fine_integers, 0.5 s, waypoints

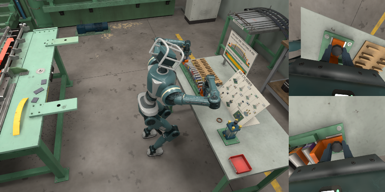R 417 -128 908, 1 0 -100, -4 -100 0, 32. L 432 415 909, -1 0 -100, 100 8 -1, 32. Base. Camera -416 -1195 2229, 16 66 -73, 97 -24 -1
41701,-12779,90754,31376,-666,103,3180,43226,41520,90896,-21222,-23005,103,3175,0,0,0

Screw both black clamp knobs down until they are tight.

41695,-12761,90750,27026,-16093,207,0,43313,41596,90890,-29893,-9438,142,27,3,-18,0
